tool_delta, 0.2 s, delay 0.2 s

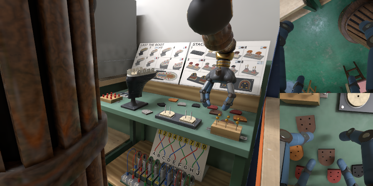R 364 264 739, -14 97 -21, -22 17 96, 91, tips 0 -55 179, 55 0 179, 0 55 179, -56 0 179. L -452 44 813, 0 100 0, 95 0 -30, 195, tips 0 110 179, 110 0 179, 0 -110 179, -110 0 179. Base. Camera 321, 0 27 96, 100 0 0

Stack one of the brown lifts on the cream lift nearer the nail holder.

R497502514501500500501i500500500m500500500r500500500 L500500500500500500500t500500500i500500500m500500500 B500500500
